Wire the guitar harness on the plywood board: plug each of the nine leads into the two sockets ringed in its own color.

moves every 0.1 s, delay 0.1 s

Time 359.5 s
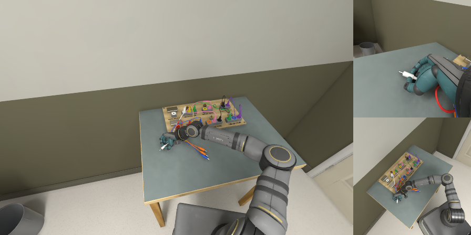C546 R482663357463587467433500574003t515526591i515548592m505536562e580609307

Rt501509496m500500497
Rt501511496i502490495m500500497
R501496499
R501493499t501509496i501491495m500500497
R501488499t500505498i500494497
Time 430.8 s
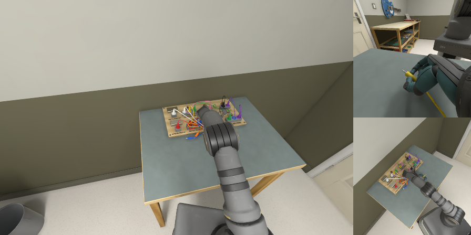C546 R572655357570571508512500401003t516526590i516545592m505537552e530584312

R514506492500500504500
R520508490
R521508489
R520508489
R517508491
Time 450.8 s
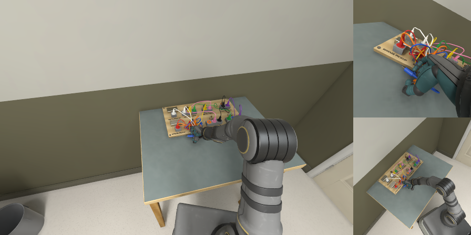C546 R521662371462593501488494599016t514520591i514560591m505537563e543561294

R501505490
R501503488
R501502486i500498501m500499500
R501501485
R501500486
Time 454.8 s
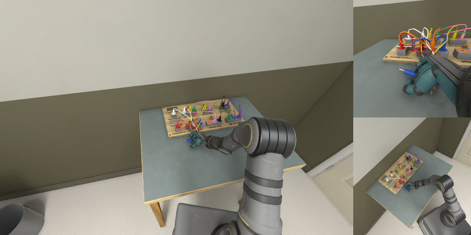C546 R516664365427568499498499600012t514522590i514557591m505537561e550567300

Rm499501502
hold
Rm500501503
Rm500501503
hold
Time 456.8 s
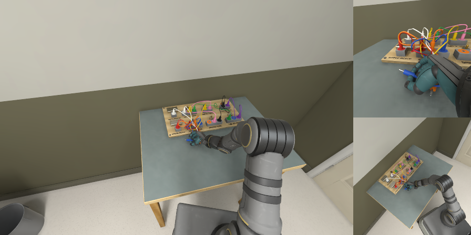C546 R516664366427568499498499600000t515530589i516549591m505537559e550567300

R500498499
R500494499i501491496m500500497
R500489499t501510495
R501485500t501507497i500494497m500500498
R501481500t500504498i499496498m500500498
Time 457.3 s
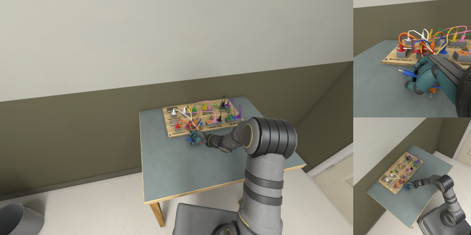C546 R516662366427568499498500600000t515530590i517549591m505537556e549566299

R501480500t501504498m500500498
R500485500
Rm500501498
hold
hold
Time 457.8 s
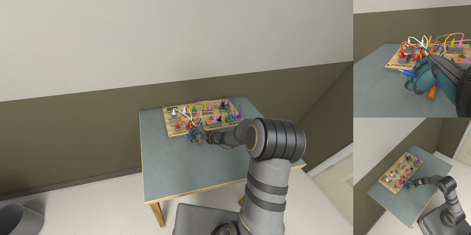C546 R516656366427568499498500600001t515530590i515549591m505537554e549562295

R502498501
R507492503501500497500
R514483507502499493500
R526470514504498485500
R539459522506497477500
R549455527508496469500
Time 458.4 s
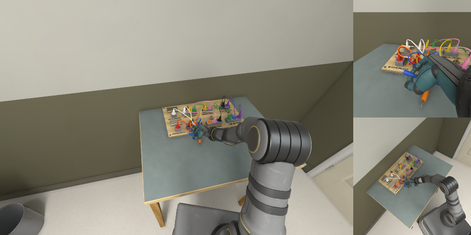C546 R521651368432574499497498600001t515530590i515549591m505538552e548560292

R553458529509495463500
R554466530510495459500
R552473529511495458500t500505498i501495498
R551481529512494458500t500507497i501494497
R549488528512494458500t501508497i502493497
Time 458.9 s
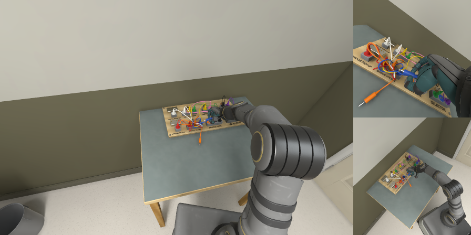C546 R545635381480598508486490598001t515530590i515549591m505538552e545555285

R549495527511494458500t501509496i501492496
R549500526511494458500i502491495
R549505526511495457500t501510495i501490495
R548510526511495458500
R546515525511495460500
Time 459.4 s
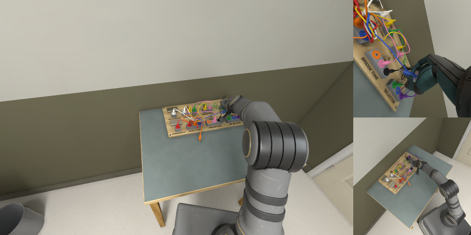C546 R568632393541588524469488594000t514530590i516549591m505538552e543558290

R543521522510495464500t502510495
R535526517508496472500
R526529512506497481500e514523523
R516526507503499490500e512519517
R510520503e508513511
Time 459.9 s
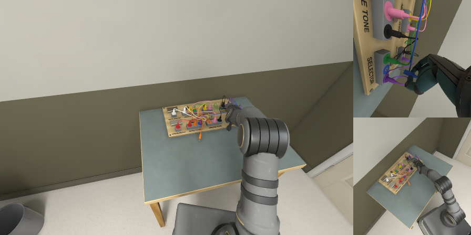C546 R586640402575554538458495590000t515530590i515549591m505538552e547567301

R505512501e504507506
hold
hold
hold
R501501499500500500500
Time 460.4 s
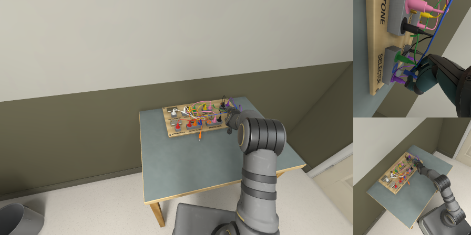C546 R588646403577551539458495590000t515530590i515549591m505538552e549570303

hold
R501500500
hold
R501502500500500499500t501507497i501493497
R501504500501500497500t501504498i501496498
R501506500
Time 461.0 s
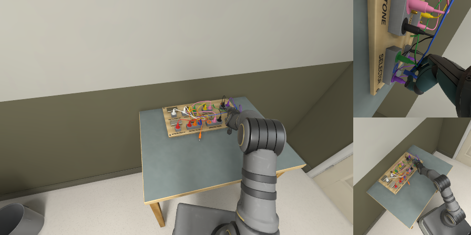C546 R588646403577551539457496590001t515530590i515549591m505538552e549570303

R501505501
R501504500t501506498i501494498
R501503500t501507497
R502504500t501508496i501492497
Rt501509496i502491496
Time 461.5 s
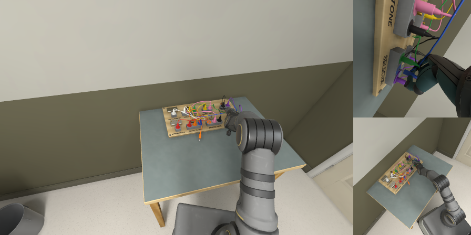C546 R588648403578548539457496590001t515530590i515549591m505538552e549572305

Rt501510495i502491495
R501501500t501511495i502490495
hold
hold
R501502500500500501500t502516491i501485491m500500501
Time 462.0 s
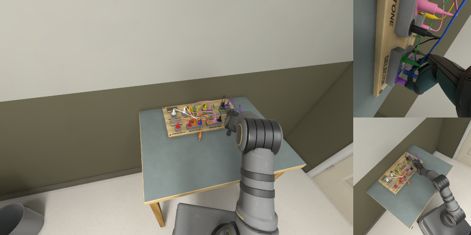C546 R588648403578548539457496590000t515531590i517549591m505538552e549572305

R501503500t503521486i502480486
R502506500
R502509499
R502511499i504480486m500500499
R501512499t505521486
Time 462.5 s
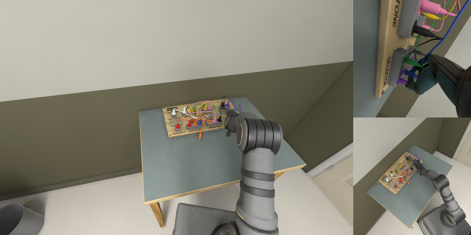C546 R588650403578549539457495590000t513531590i516549591m505538553e550573305

R502512499
R502514499
R502514499
hold
R502506500
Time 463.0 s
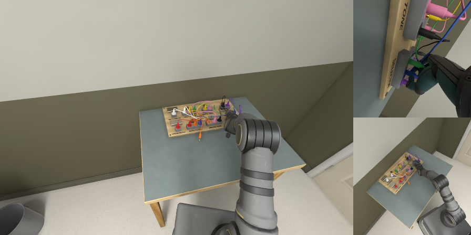C546 R588652404578549540457494590000t512532589i515549591m505538552e550574307

R502502500
hold
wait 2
R502502500t505518488i504482488m500500501
R502501500t503509495i502490495m500499504
R502499500499501501500t502498500i500501500m500500505
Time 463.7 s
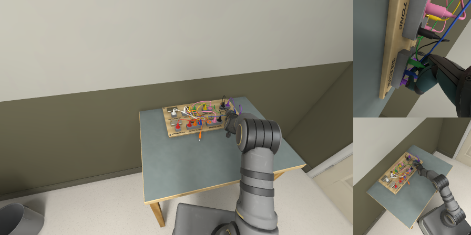C546 R588652403578549540457495590000t513531589i515549591m505538553e550574306

R502496500t501493501i499505501m500498507
R501491500499501503500t501493501i499506501m500499506
R500486500499500504500t501494501i499505501m500499504
R499485500499500505500t500498500i499504500
R499487500499501505500m500501502
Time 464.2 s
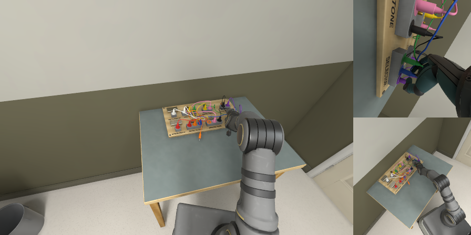C546 R588649403576553538458495591009t515524590i515555592m505536561e550572305

Rt500501500i500499500m500501502
R500496501
hold
Ri500498500m500501501
hold
R500499499t500496500i500502500
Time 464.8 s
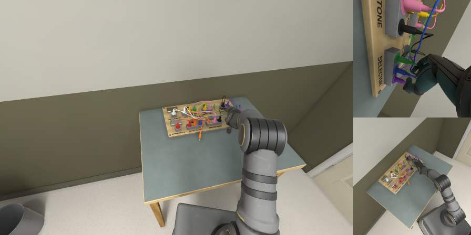C546 R588646403575555537459494591009t515525590i514555592m505537563e549570303

R496495497t499495500i499505499
R490489494500499501500i499506499
R480476489498497502500m500499500
R472464485495495504500i500501500m500499499
R465456482489489508500
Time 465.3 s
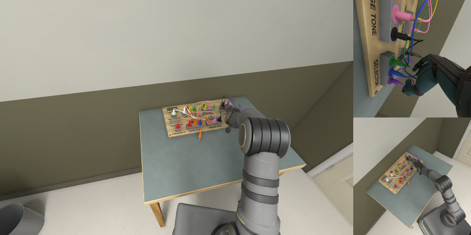C546 R583641400573557538458494590016t514520590i514560591m505537563e548567300

R461456480483484513500
R460463478479479516500
R458471477477477517500
R454482475476475518500e511494487
R450492474474474519500
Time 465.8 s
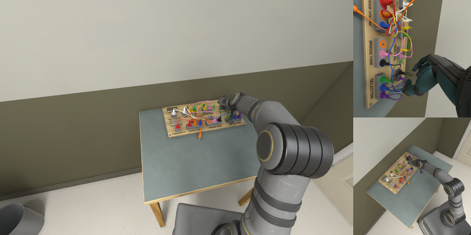C546 R564626392549579536435506576016t514520590i514560591m505536562e549556286

R447507473473473521500
R448523473473473521500
R452540473475474520500
R458551475478477518500
R468554479483483514500
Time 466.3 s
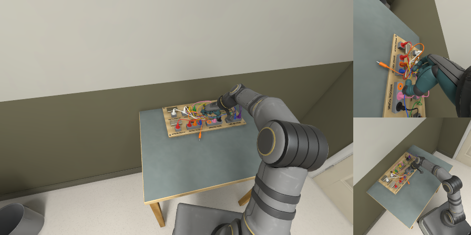C546 R541634379512598513409505542016t514520590i514560591m505536562e552559290

R477549484488488509500
R486536489
R492524493497497502500
R497512496
hold
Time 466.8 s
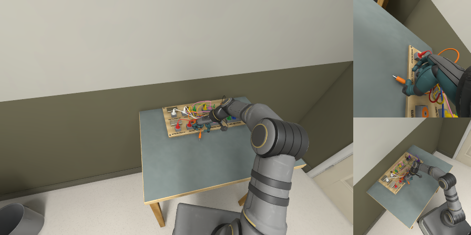C546 R532651373500600500404500528016t514520590i514560591m505536562e556568299

hold
hold
R501501500497500501500t500503500i500498500
R501502501493499502500
R501503502486498504500t501510497i501491497m500500498
R501504502481497505500t500501500i500499500m500501500
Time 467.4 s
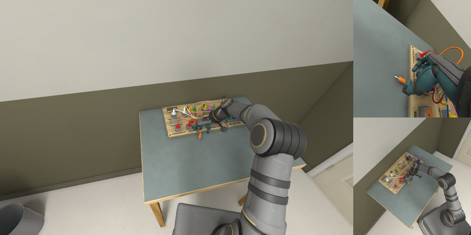C546 R532652373499600498404500528014t514521590i514559591m505536562e556569301

R502504502479496505500t501507497i501492497m500500499
R502504502481497504500t500496502i500502502m500500501
R502504501486498503500t501502499i501495499m500499500
R502503500491499502500t500496502i499503502m500500501
hold
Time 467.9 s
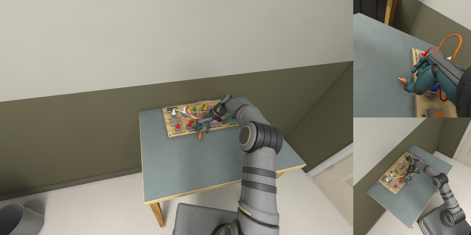C546 R532654373493596471403500523006t514526589i515553590m505536562e556583310

hold
hold
hold
R500504500
R501508501
R501514502
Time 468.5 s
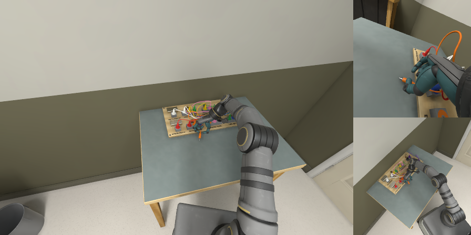C546 R532655372492594466403500523010t514523591i514555592m505536562e556586312

R501517503
R501517503
R501514503
R501509502
R501506501
